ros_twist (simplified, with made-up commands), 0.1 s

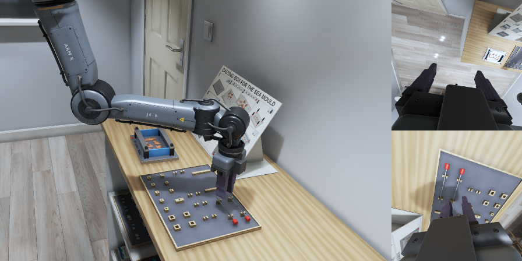R 443 -448 80, 0 0 -100, -89 -46 0, 26. L 440 374 555, 0 0 -100, 0 -100 0, 94. Base. Camera -6 -1152 665, 39 81 -44, 91 -40 8

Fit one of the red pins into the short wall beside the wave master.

right_twist: {linear: {x: 0.011, y: -0.188, z: -0.039}, angular: {x: 0.06, y: -0.05, z: -1.15}}
right_gripper: {position: 0.026}
left_twist: {linear: {x: 0.000, y: 0.000, z: 0.000}, angular: {x: 0.00, y: 0.00, z: 0.00}}
left_gripper: {position: 0.094}
cmd_vel: {linear: {x: 0.000, y: 0.000}, angular: {z: 0.00}}
